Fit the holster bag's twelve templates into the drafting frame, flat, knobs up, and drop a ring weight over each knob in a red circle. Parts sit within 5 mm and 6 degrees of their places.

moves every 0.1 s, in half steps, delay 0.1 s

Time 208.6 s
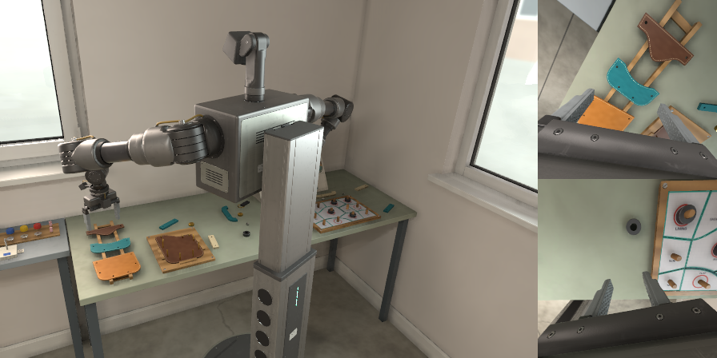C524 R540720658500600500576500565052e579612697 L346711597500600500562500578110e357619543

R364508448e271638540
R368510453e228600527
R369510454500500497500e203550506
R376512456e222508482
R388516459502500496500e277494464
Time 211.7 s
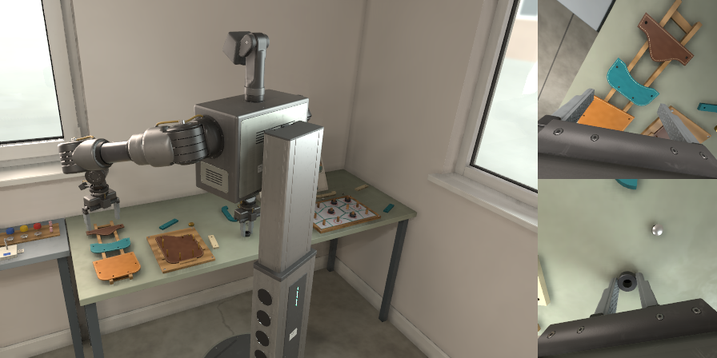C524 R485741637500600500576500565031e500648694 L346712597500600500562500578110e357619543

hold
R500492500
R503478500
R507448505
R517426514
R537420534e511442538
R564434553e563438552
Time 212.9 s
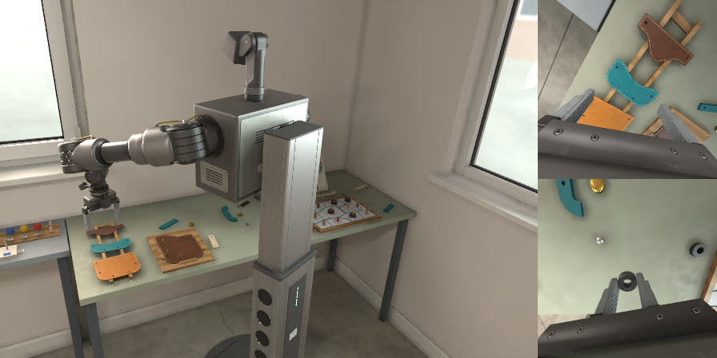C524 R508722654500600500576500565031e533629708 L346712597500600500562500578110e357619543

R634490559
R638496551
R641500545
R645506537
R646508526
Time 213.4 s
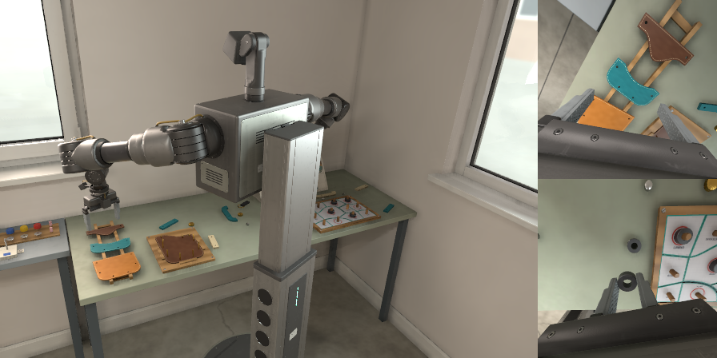C524 R542721668500600500576500565031e580606697 L346712597500600500562500578110e357619543

R648510516
R647508509
R637510504
R621512497
R590522494
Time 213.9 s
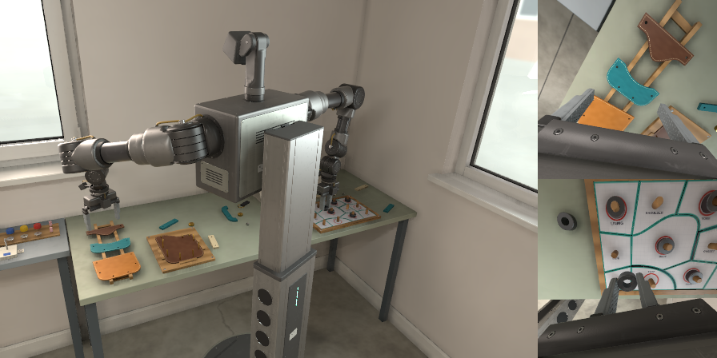C524 R578723672500600500576500565031e590593690 L346712597500600500562500578110e357619543

R560530493
R529528497
R512520498
R502510499
hold
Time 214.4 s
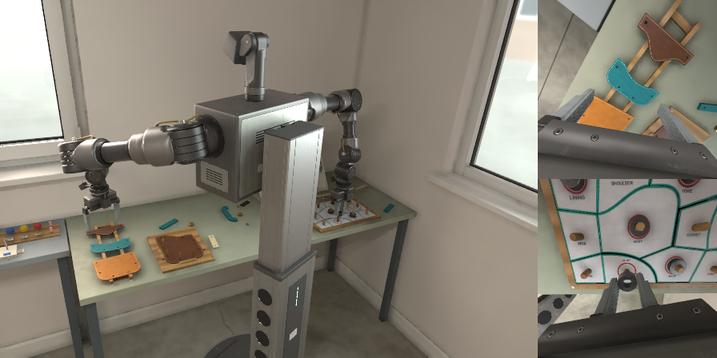C524 R591729671500600500576500565031e588599691 L346712597500600500562500578110e357619543

hold
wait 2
R497502500
R496502498
R497504497
R499506498
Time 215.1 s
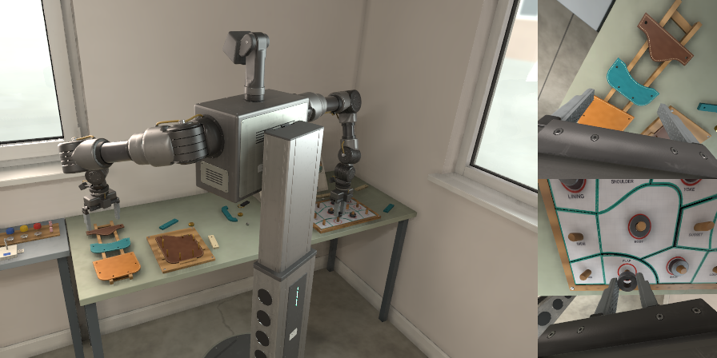C524 R591730671500600500576500565031e588600692 L346712597500600500562500578110e357619543

R500508500
R500512500
R500518500
R500522500
R500524500
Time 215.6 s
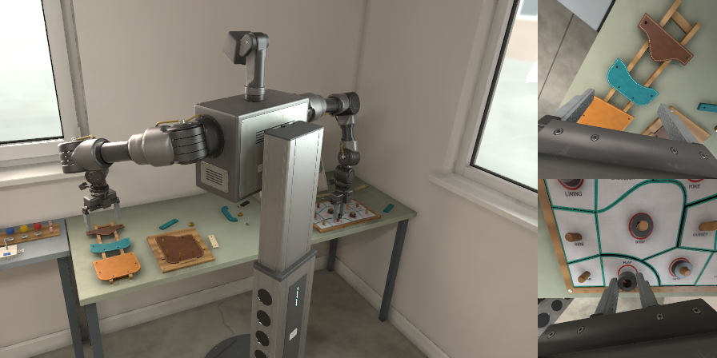C524 R591732671500600500576500565031e586603692 L346712597500600500562500578110e357619543

R502524499e497526497
R502518499
R503510497
hold
hold
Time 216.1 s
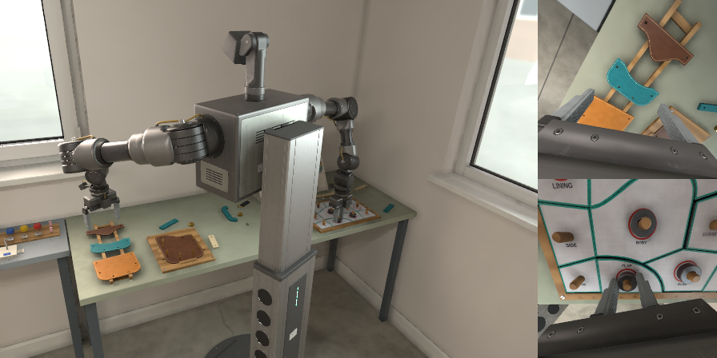C524 R591737671500600500576500565031e585608692 L346712597500600500562500578110e357619543

hold
R498502501500500500511
R498500501
hold
R500500500
hold
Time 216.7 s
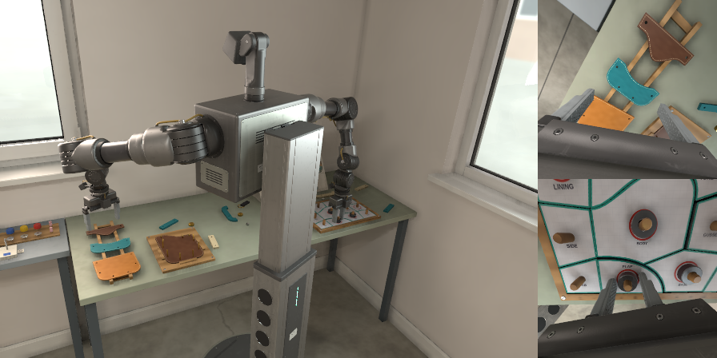C524 R591737671500600500576500565042e585608692 L346712597500600500562500578110e357619543

hold
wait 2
R500492500
R497480500500502500510
R488456502500504500500
R474436504500510500500
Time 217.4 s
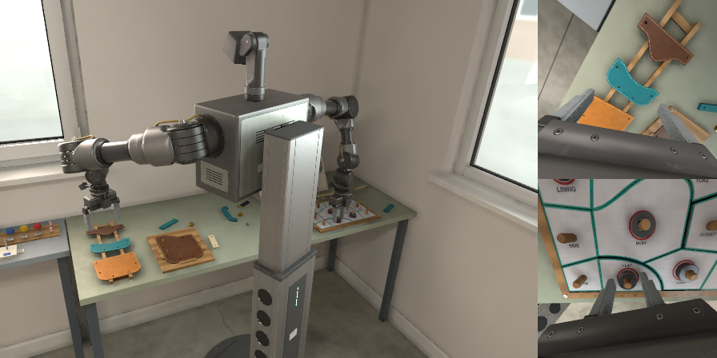C524 R591735671500600500577500564046e586607692 L346712597500600500562500578110e357619543

R446432507500520500500
R415444512500530500500
R388466517500540500500
R373482521498548501500
R366496522498550501500
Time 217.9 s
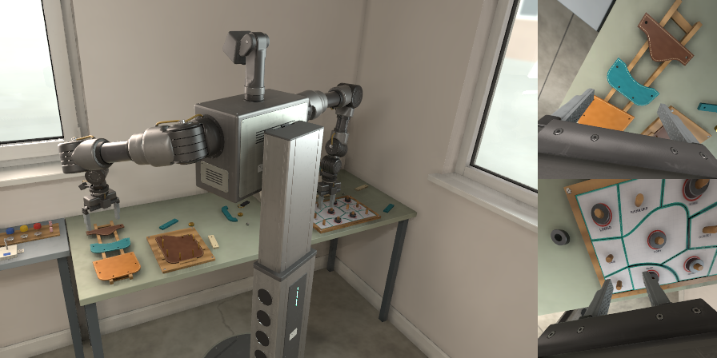C524 R572722674500600501589500545052e588593691 L346712597500600500562500578110e357619543

R365504523500550500500
R374514518500548500500
R392520516500542500500
R419532513500530500500
R450540509500520500500
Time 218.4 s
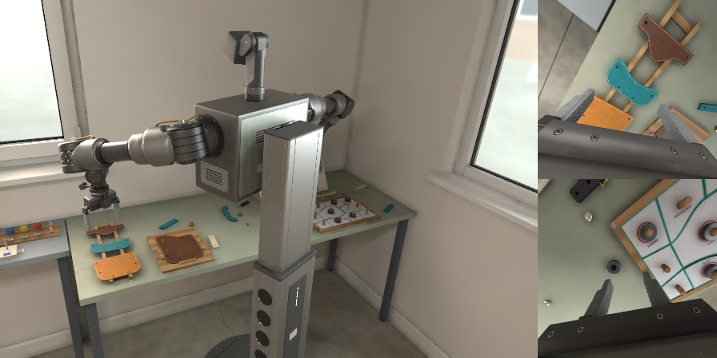C524 R542724679500600500600500507052e582605696 L346712597500600500562500578110e357619543

R476536502
R492522499
R499510498
hold
R500500500
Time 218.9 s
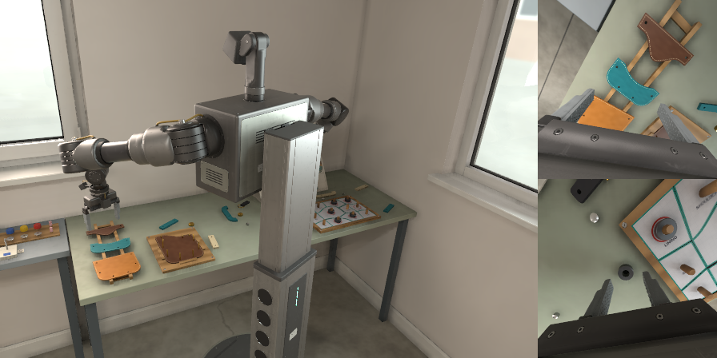C524 R537731680499600500600500501052e576613698 L346712597500600500562500578110e357619543

hold
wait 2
R499512498
R497524500
R497536500
R498542501
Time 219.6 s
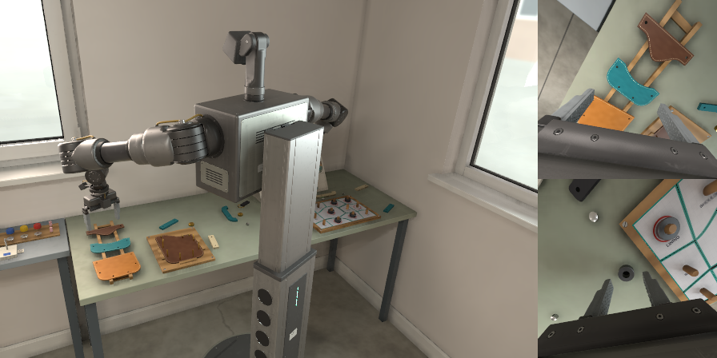C524 R537733680499600500600501501052e576615698 L346712597500600500562500578110e357619543

R498536501e480526504
R500524500
R498510501
hold
hold
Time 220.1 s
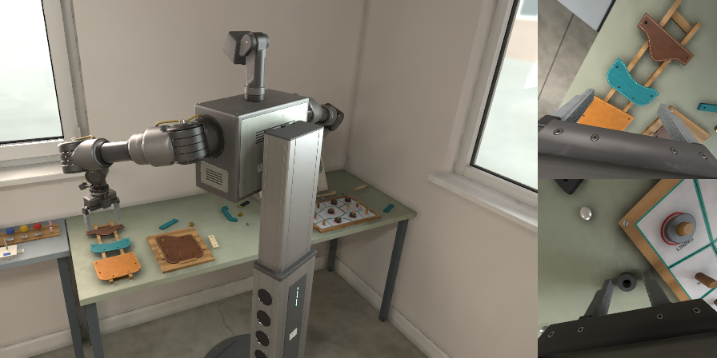C524 R537740680500600500600500501052e572620699 L346712597500600500562500578110e357619543

R500500500500500500460
R500500500500500500460
R500500500500500500460
R499500498500500500460
R500500500500500500471
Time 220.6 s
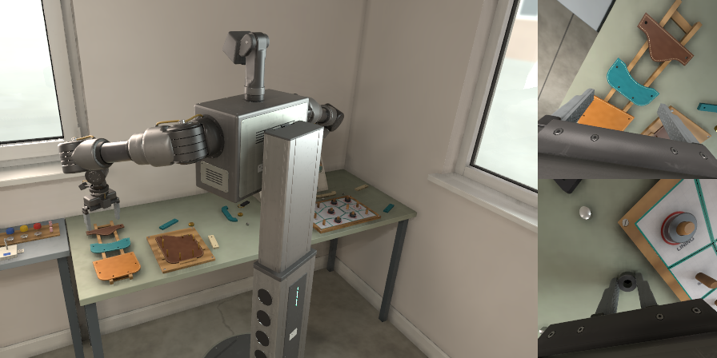C524 R537740680500600500600500501029e572620699 L346712597500600500562500578110e357619543

hold
R500500500
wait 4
R500492500
R500480500
R507454502
R517432504
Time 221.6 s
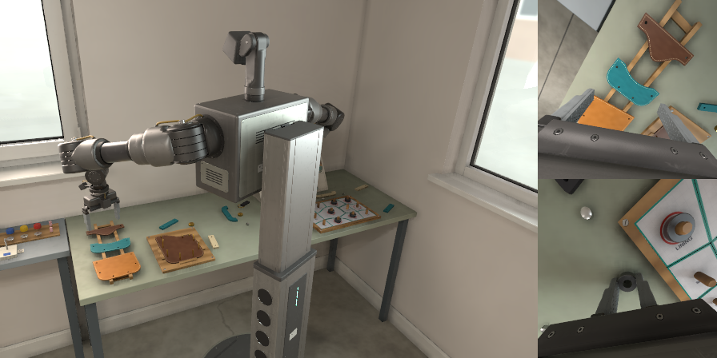C524 R537739680499600500600501501029e573619699 L346712597500600500562500578110e357619543

R540422513
R564430522
R592450534
R612472541
R627486544
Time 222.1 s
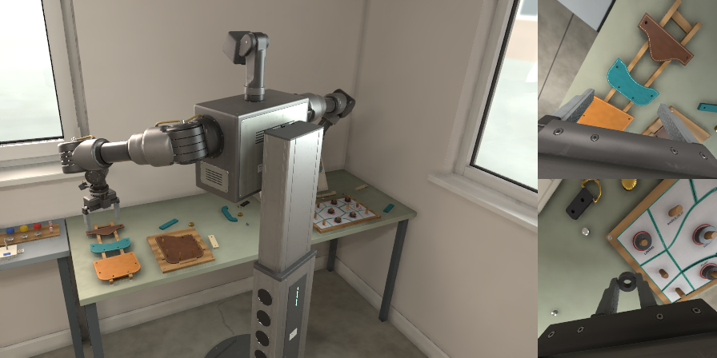C524 R548723684500600500600500501029e583601695 L346712597500600500562500578110e357619543

R630490547
R630494547
R631496549
R631500546
R630504547
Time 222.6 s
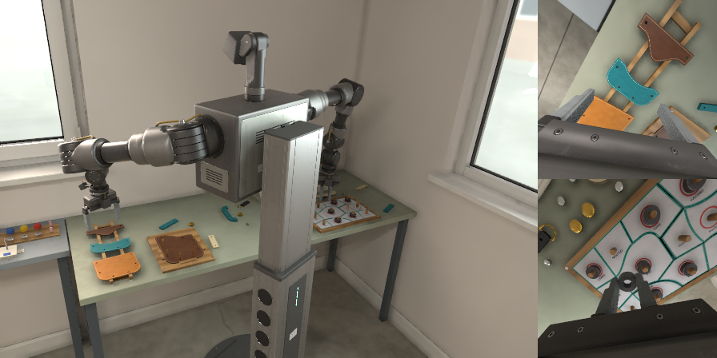C524 R580721695499600500600501501029e589589691 L346712597500600500562500578110e357619543

R630508547
R626510545
R616510540
R601514535
R573524527
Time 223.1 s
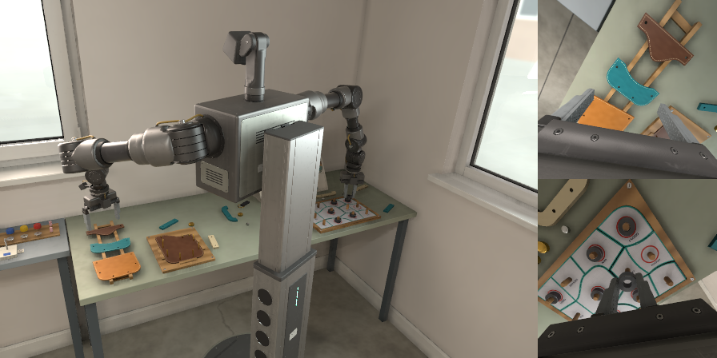C524 R611723707499600500600501501029e588596692 L346712597500600500562500578110e357619543

R546532516
R519528507
R507518502
hold
R500502500
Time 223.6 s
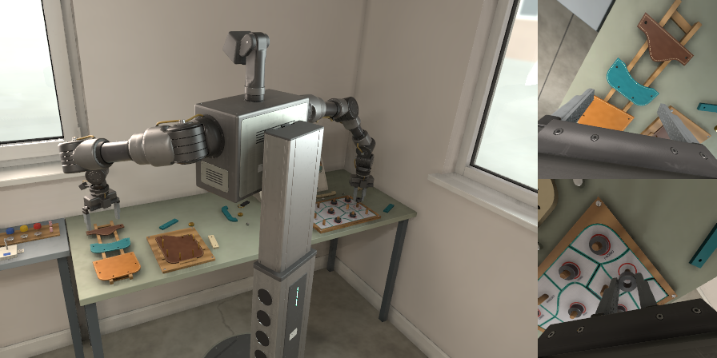C524 R622729711499600500600501501029e586609692 L346712597500600500562500578110e357619543

hold
hold
hold
R500502500
R500506500
R500510500
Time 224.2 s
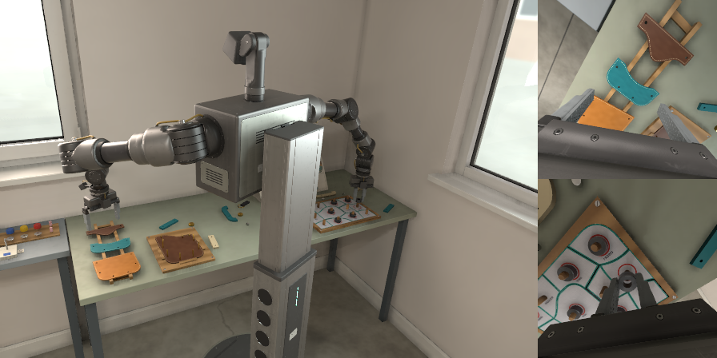C524 R622730711499600500600501501029e586610692 L346712597500600500562500578110e357619543

R500514500
R500518500
R500522500
R500524500
R500524500
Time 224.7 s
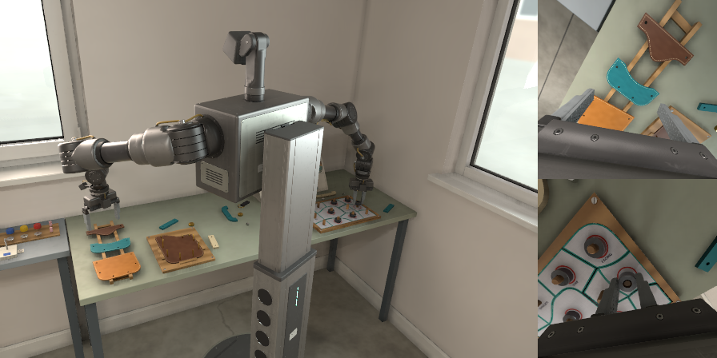C524 R622734711499600500600501501029e585615691 L346712597500600500562500578110e357619543

R500518500
R500510500
hold
hold
R499500498500500500513
hold
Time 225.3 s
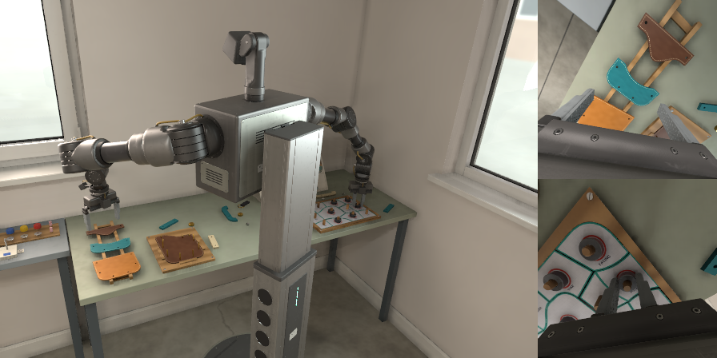C524 R622737711500600500600500501029e585619690 L346712597500600500562500578110e357619543

hold
hold
hold
hold
R500490500
R499478498500500500518
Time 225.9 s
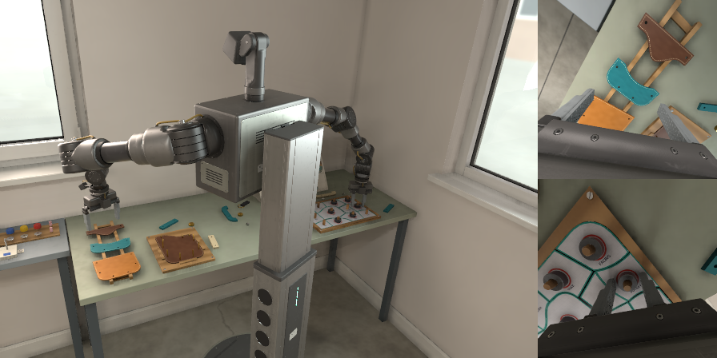C524 R622737711499600500600501501042e585619690 L346712597500600500562500578110e357619543

R496448495
R488422486
R473400471
R454396455
R442402444e514366483
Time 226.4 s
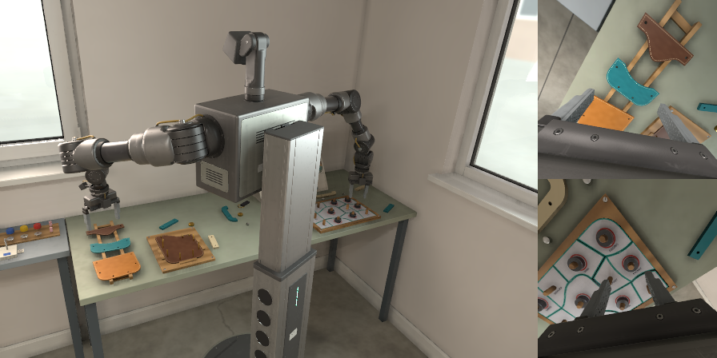C524 R618721707500600501600500501060e587600692 L346712597500600500562500578110e357619543

R438414440
R443430446
R454446458
R471466472
R485482486
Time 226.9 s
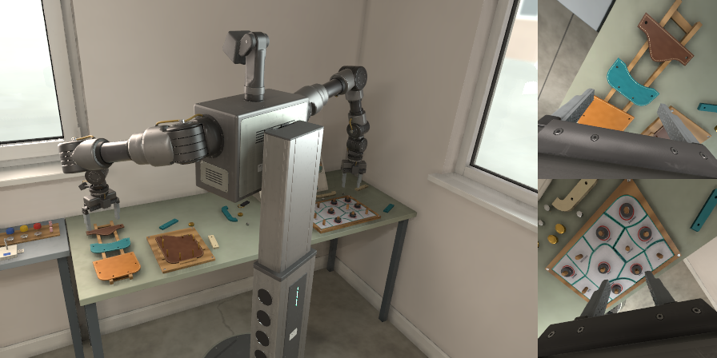C524 R605703695500600501600500501060e589573687 L346712597500600500562500578110e357619543

R496494495
R499500498
hold
hold
hold
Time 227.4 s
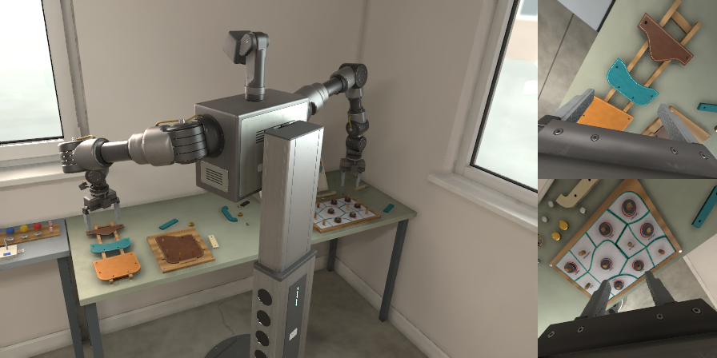C524 R604701693499600500600501501060e589571687 L346712597500600500562500578110e357619543

hold
hold
hold
hold
hold
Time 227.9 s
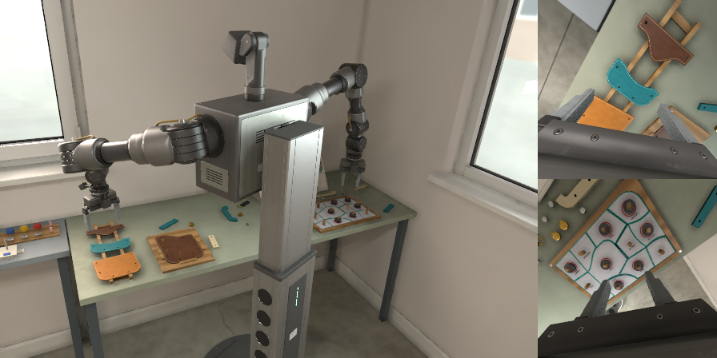C524 R604701693499600500600501501060e589571687 L346712597500600500562500578110e357619543

hold
hold
hold
hold
hold
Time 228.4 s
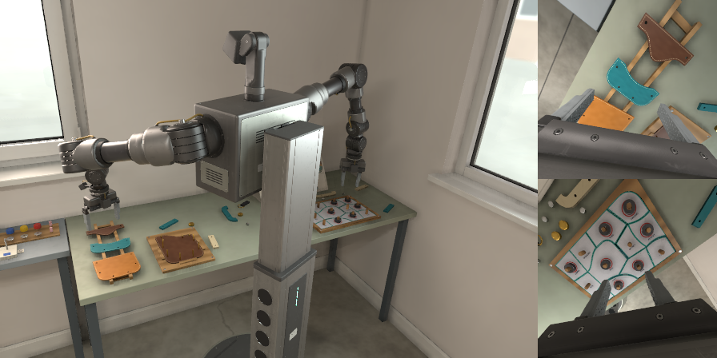C524 R604701693499600500600501501060e589571687 L346712597500600500562500578110e357619543

done
